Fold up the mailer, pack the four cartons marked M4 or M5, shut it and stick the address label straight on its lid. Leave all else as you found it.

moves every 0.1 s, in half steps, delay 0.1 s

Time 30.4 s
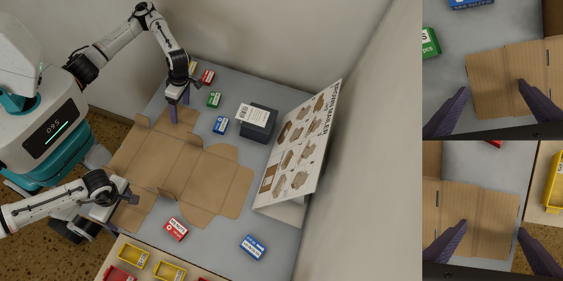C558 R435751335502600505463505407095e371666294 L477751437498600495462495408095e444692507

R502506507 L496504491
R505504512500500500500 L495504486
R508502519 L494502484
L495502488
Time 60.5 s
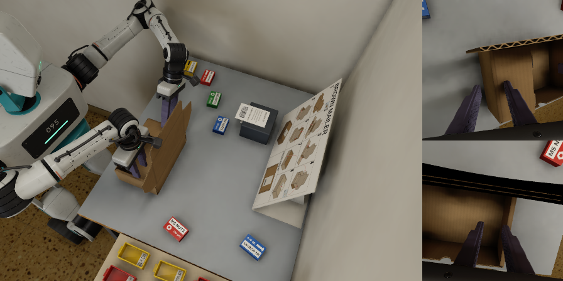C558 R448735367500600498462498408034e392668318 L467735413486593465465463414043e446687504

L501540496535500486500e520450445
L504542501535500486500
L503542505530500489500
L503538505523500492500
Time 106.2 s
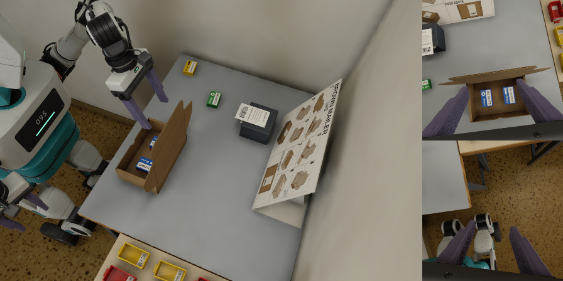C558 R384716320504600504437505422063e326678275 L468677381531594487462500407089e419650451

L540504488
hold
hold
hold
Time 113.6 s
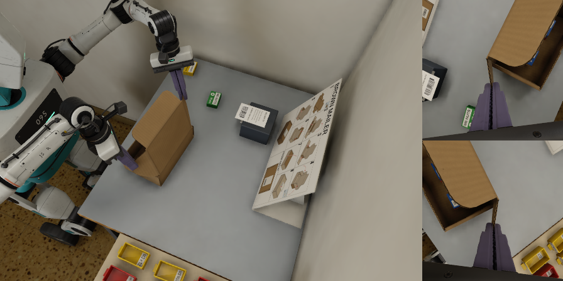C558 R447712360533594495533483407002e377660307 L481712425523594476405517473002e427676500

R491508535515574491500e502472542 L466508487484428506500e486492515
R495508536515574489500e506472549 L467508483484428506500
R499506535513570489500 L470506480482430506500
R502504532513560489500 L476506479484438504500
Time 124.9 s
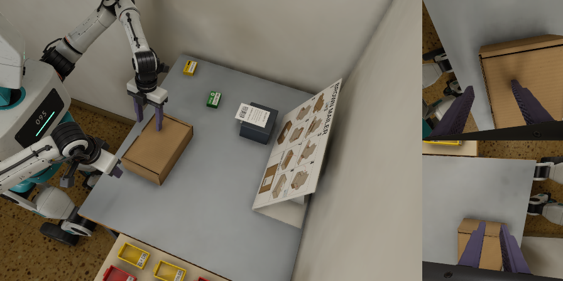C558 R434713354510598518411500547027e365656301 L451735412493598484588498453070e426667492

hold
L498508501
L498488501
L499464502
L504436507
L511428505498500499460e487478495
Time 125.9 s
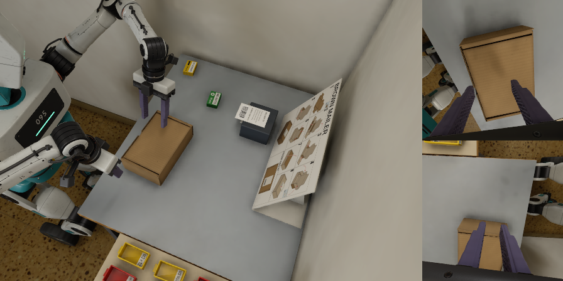C558 R434713354510598518411500546027e365655301 L460721404492595470586491449057e427666489

L600492419458506479500e526536486
L608492427459502475500e524534486
L614494437462498470500e521536489
L621496449466496464500e521538491
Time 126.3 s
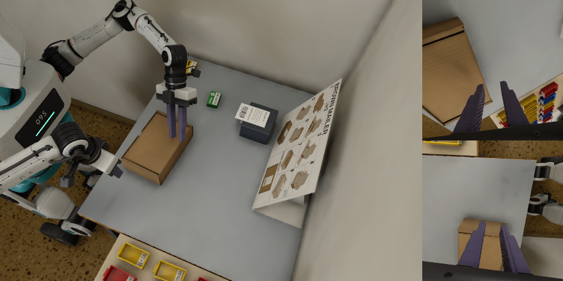C558 R434713354510598518411500547027e365655301 L482720387503582442580463453030e433674485

L626496462471492459500e518536494
L629498474475488454500e516534496
L631500489480484449500e513532497
L633502506487480447500e511530497
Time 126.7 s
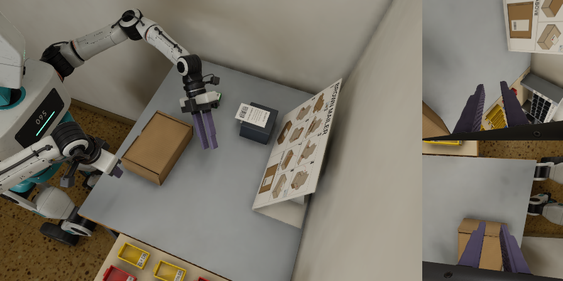C558 R434713354510598518411500546027e365655301 L509719379530563429566432467030e438682482

L631504522494476443500e505516497
L621504534498474444500e503498490
L581498529500482459500e499484487
L544496522503490474500e495478488
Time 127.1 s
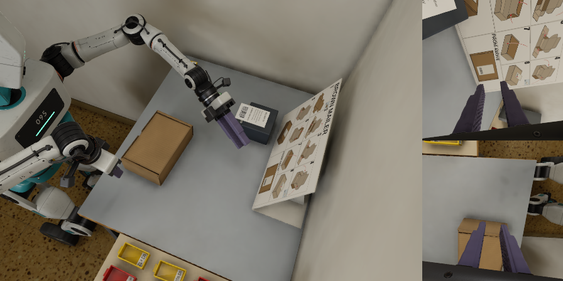C558 R434713354510598518411500546027e365655301 L537720385564541435537409479030e439685480

L528496518503492482500e493474488
L527498517502490486500e495478486
L525500517502492486500e499488489
L522502512504494486500e506518502
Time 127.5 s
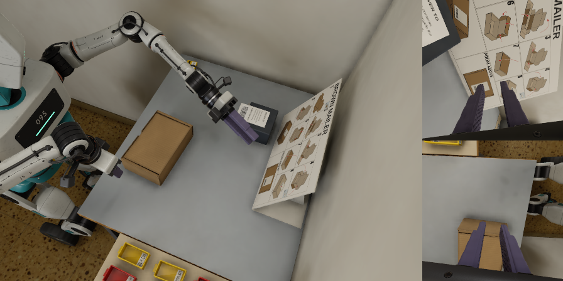C558 R434713354510598518411500546027e365656301 L543719389572534440526406479030e439681477

L523500514503490488500e511544515
L525500521499480496500e513550512
L520498520495476503500
L510498511495486503500
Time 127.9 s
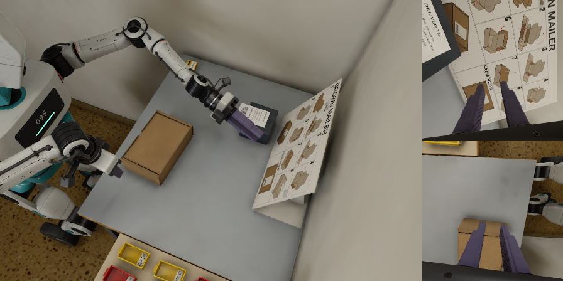C558 R434713354510598518411500546027e365656301 L547720392579531448525405481030e440688479

L503498503
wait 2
L500500500
hold
R498500499
hold
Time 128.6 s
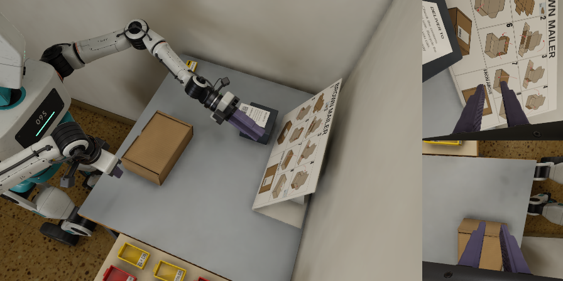C558 R434713354510598518411500546027e365656301 L548719392581531450526405484030e441690479

hold
hold
B495500505
B482500517
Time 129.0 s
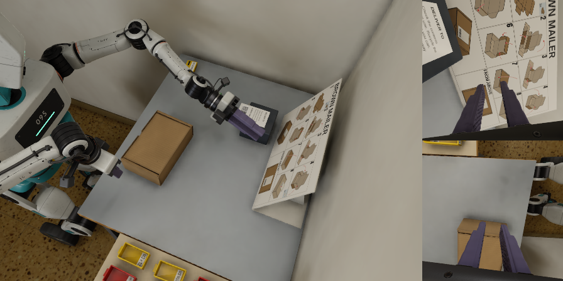C558 R434713354509598518411500546027e365656301 L548720393581531450526405484030e441690479

B466499531
R497496505 L497494505 B455498541
L497496505500498500500 B452498544
B458499538
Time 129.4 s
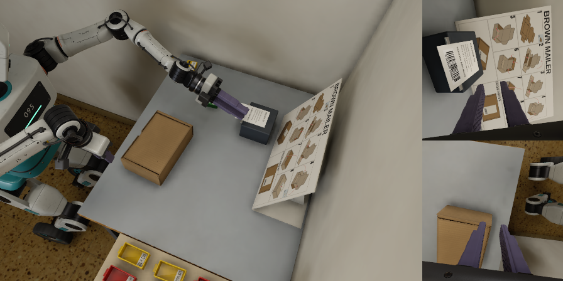C558 R424713369507598519407500537027e361656308 L533719419586531459528405487030e422690491

L501502498500500500500 B472499526
B489499511
R503504497 L504506493
hold
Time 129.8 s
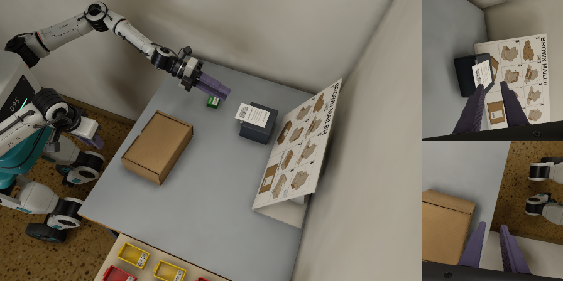C558 R416713378507598520405500531027e357655314 L522719434589531465528405489030e402690502

hold
L499498502
hold
hold
hold
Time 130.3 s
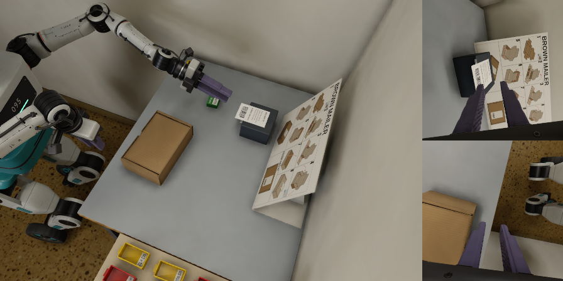C558 R417713377506598520405500531027e357655313 L523719433588531465529405489030e403690502

L505536497e508540502
L514570493e516576496
L535570493
L548546484
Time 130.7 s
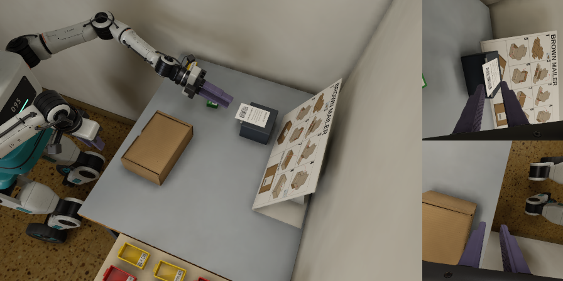C558 R416713377506598520405500531027e357655313 L525729433588531465529405489030e404698501

L545526479
L538516483
L523504492
hold
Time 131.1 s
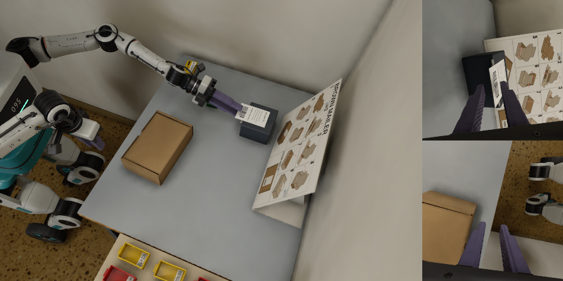C558 R416713377506598520405500531027e357656313 L534735429588531465529405489030e409703489

hold
L500500500500500500494
hold
hold
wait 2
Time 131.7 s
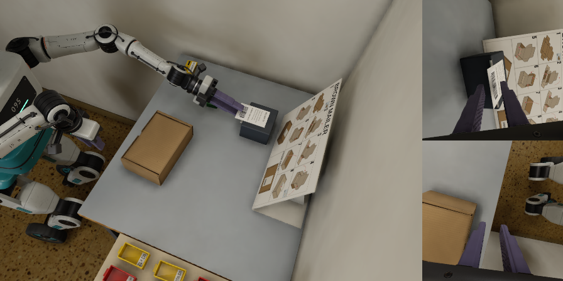C558 R416713377506598520405500531027e357656313 L535734429588531465529405489030e409702487

L500500500500502500494
hold
L500500500500500500494
hold
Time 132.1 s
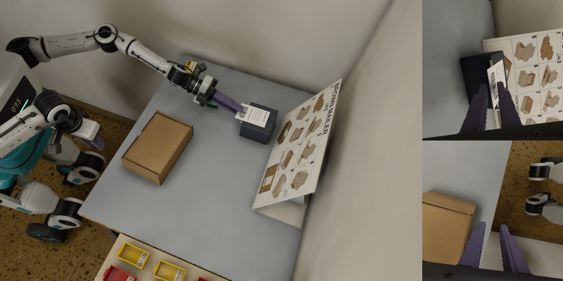C558 R416713377506598520405500531027e357656313 L535734429588531464528405488018e409702487

L500500500500500500496
hold
L500500500500500500497
hold
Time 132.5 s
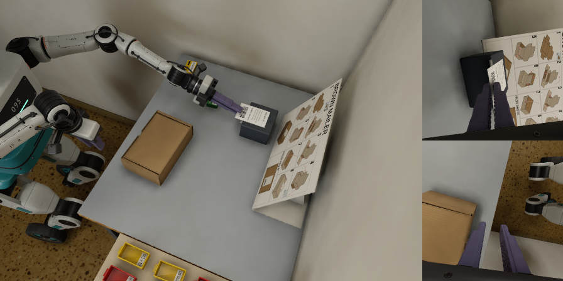C558 R416713377506598520405500531027e357656313 L535734429588531464528405488006e409702487

hold
hold
L499506502501500502497
L499498502
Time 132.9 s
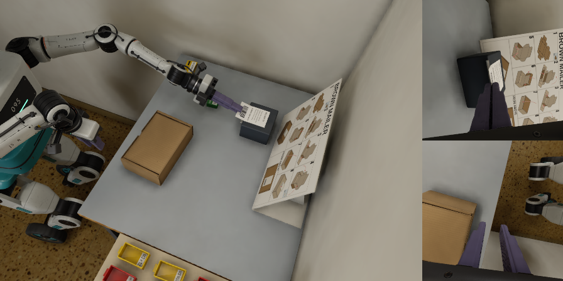C558 R416713377506598520405500531027e357656313 L535733429589529464527404489001e409702487

L498490501
L495472503
L491450504e494460507
L486436505e491452512
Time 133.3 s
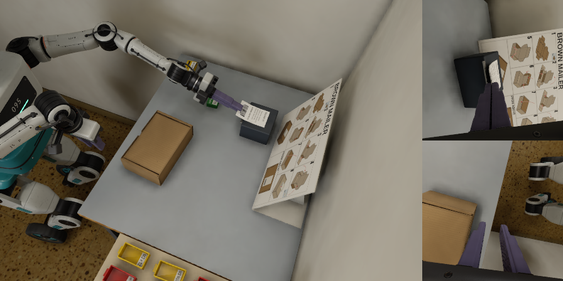C558 R417713377506598520405500531027e357656313 L534729429588530464528405489000e409699488

L484430506e487454517
L481436508
L487460503
L496486501
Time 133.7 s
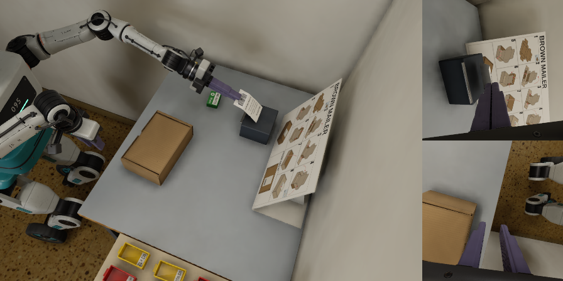C558 R416713377506598520405500531027e357655313 L531715430588531464528405488000e406689491

hold
hold
R514496495502502499500 L465502483
R529494491504502499500 L427506464501500502500
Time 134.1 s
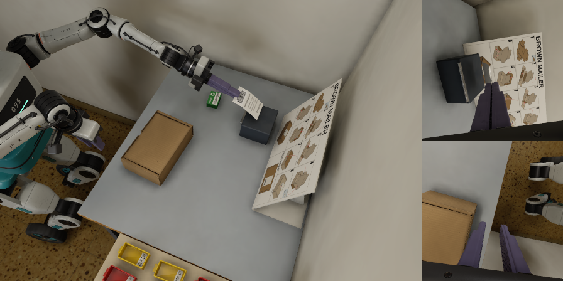C558 R416713377506598520405500531027e357656313 L530713431588531464528405488000e406688492

R538494487505502497500 L408502457501502502500e482506551
R547492487507504496500 L402502454501504504500e488524546
R554490485507506496500 L399502453501504504500e490528539
R556488482507506498500 L397502450503504505500e493524527
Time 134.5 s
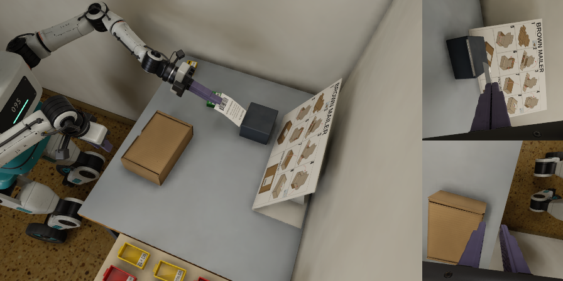C558 R426711374509596525406500534027e361658314 L509714420587533463530406487000e402691504

R558490482507504496500 L397506450503506505500e495518517
R560490485509504496500 L397506450502506507500e500518508
R558492490509506496500 L397506450502504507500e504522501
R559494497508506494500 L397506452503504505500e509524490
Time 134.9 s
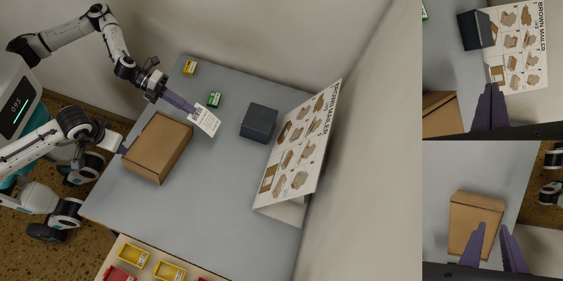C558 R439709371512594531407500537027e367662317 L486714410584537461533407484000e402695506

R557500511508506494500 L397506450503506505500e513532481
R554506524507506496500 L397506450503506505500e519542468
R549510535507504496500 L404508454e523554459
R543512542509504496500 L414508459e522558448
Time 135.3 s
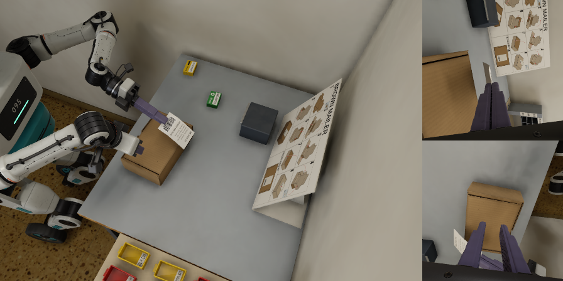C558 R450709373516592535409500541027e372665322 L466715400582540459535408482000e404701502

R536518545509506496500 L438520469499500502500e515558457
R534524544507506496500 L463536482e507558467
R531526541505504495500 L481536495e500554485
R525536538505504497500 L485534502e495554497
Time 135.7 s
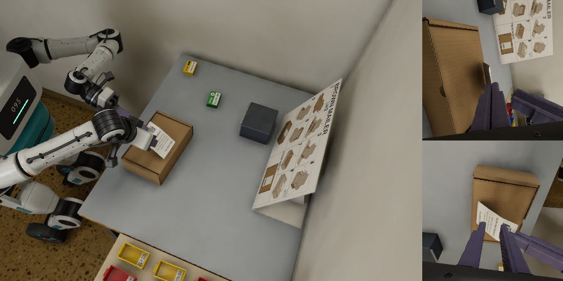C558 R459713382519590540410500544027e377668328 L452720394581540458536409482000e408714493

R517542529 L488532505e492552498
R511544521 L488532505e490550497
R505540514501500498500 L488530505e489544501
R502536509 L491526504e490536499
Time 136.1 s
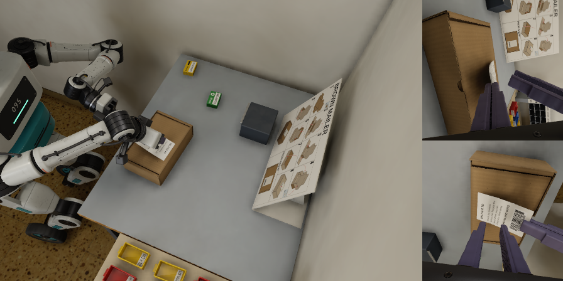C558 R463722389521589541411500546027e381673331 L449727395581541458536409482000e406725493

R501536502 L495520503e492526500
R502540501 L498512501e493522496
R500536500 L500504500e497514497
R500528500 Le499504496
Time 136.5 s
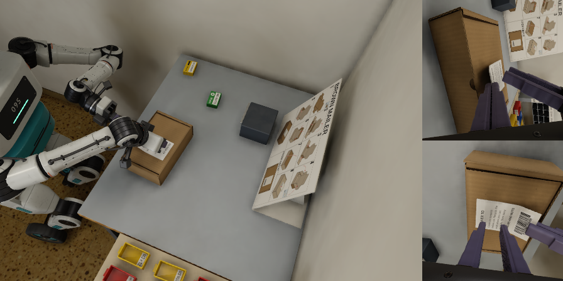C558 R463730390521588542411500546027e381675329 L448731395581540458536409482000e404732492

R498518499
hold
hold
L500496500501500498514
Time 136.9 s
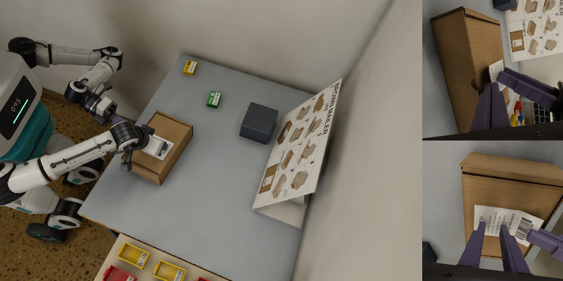C558 R463733390522588542411501546027e381676328 L448732395581541458537409482000e404733492

hold
hold
hold
R500508500
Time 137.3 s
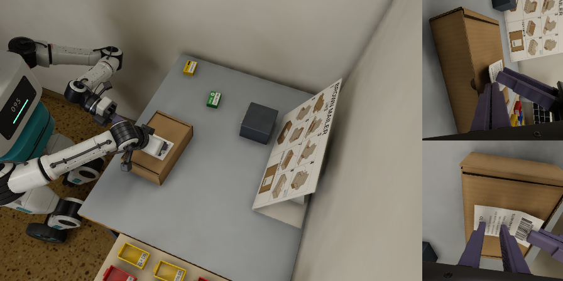C558 R463733391522588542411500546027e381676328 L448731395581540458536409482010e404732492

hold
L498502501
L483496510
L463488523
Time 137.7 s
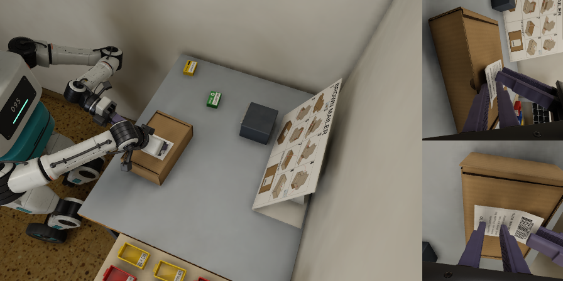C558 R463733391522588542411501546027e381676328 L447731395582540458536408481014e404733492

R500496500 L473476549
R500484500 L498468572e482478570
R488476507 L519466586e469472589
R469480515 L532466591500500500540e456472598
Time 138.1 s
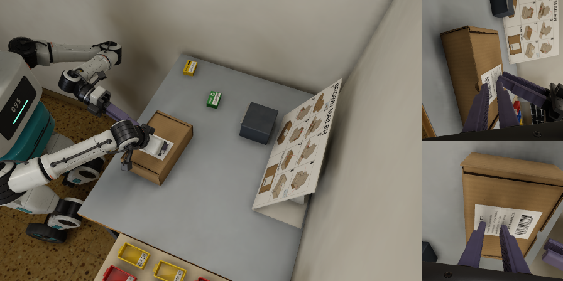C558 R463732390522588542411500546027e381676329 L443726406582540458536408481014e402730501

R462494519 L536472584500500500540
R462508519 L535476573500500500540
R476518512 L530482559500500500540
R491526504 L523486545500500500540
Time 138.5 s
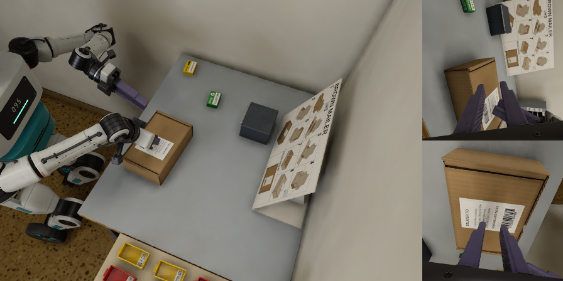C558 R456731394522588541411501546027e378672325 L450720424581540458536408481039e391725520

R498522499 L514492526500500500536
R500508500
R500494500
R501478498499500502540e496488507 L500502500
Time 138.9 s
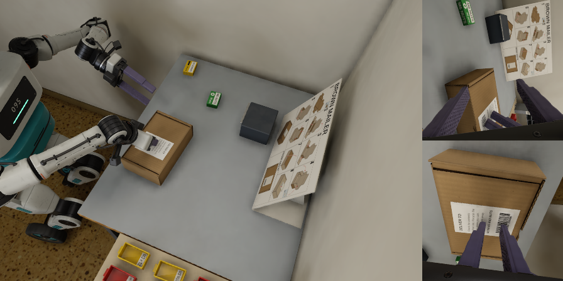C558 R454734395522588542411501546027e378673324 L453718431581540458536408481090e387724525

R493454486500500500540e486478496
R481438468500500500540e475474479
R467442446500500500540e462474457
R455452428500500500540e450480439
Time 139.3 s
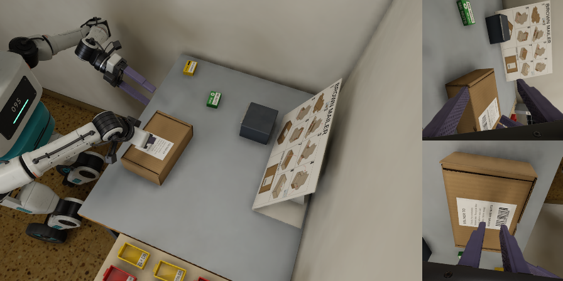C558 R453725391522588542411500546027e375669322 L453718431581540458536408481090e387724525

R447464418500498500540e443488431
R444472415499498502525e442496431
R448476420e445500440
R454478430e449502450
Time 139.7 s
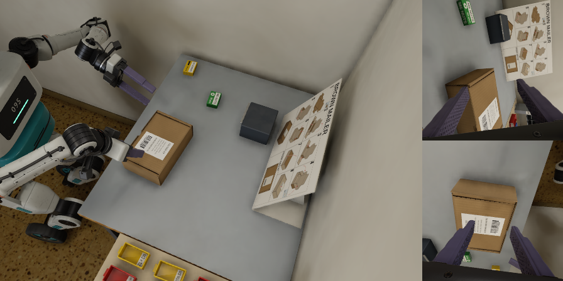C558 R440715372522588542411501545073e359666305 L453718430581540458536408481090e387724525

R463484443e458504462
R472488456
R484492475
hold
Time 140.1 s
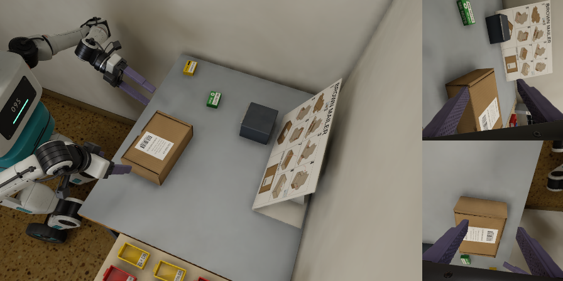C558 R432712360522588542411500545090e352667298 L453718430581540458536408481090e387724525

R500500500
hold
hold
hold
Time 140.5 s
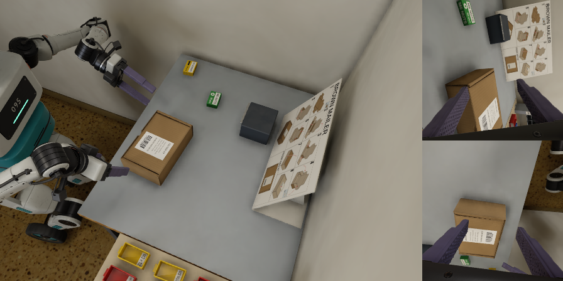C558 R432712360521588542411500545090e352667298 L453718431581540458536408481090e387724525

hold
hold
hold
hold
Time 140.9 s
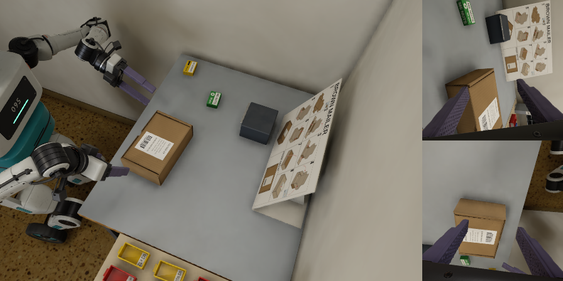C558 R432712360521588542411500545090e352667298 L453718431581540458536408481090e387724525

hold
hold
hold
hold
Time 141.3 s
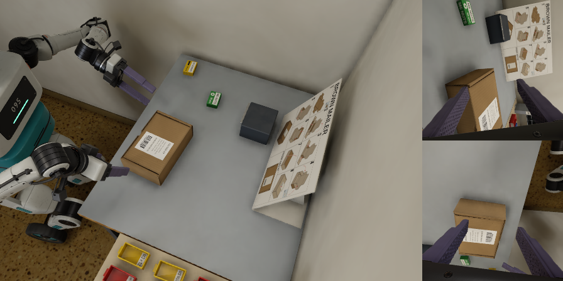C558 R432712360521588542411500545090e352667298 L453718430581540458536408481090e387724525

done
